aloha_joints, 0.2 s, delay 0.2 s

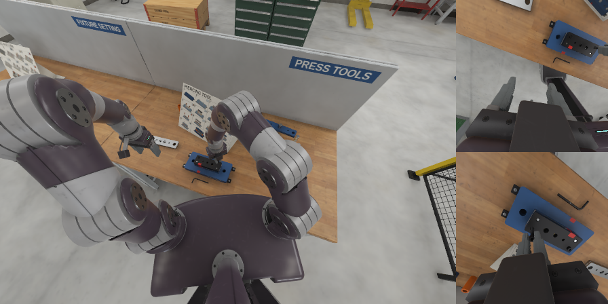R joints -32 36 31 90 -1 23 -164, 393 16 125, 0 -1 -100, -28 96 -1, 11. L joints 20 5 18 115 0 41 -34, 359 296 314, 1 0 -100, -25 -97 -1, 66. Torso joints 854. Base. Camera 9 -4 863, 50 -5 -86, -9 -100 0
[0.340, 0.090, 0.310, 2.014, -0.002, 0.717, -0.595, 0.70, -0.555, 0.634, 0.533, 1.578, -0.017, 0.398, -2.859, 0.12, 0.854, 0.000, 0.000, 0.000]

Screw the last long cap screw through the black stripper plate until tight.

[0.341, 0.089, 0.311, 2.014, -0.002, 0.717, -0.595, 0.70, -0.555, 0.723, 0.555, 1.525, -0.020, 0.338, -2.856, 0.00, 0.854, 0.000, 0.000, 0.000]
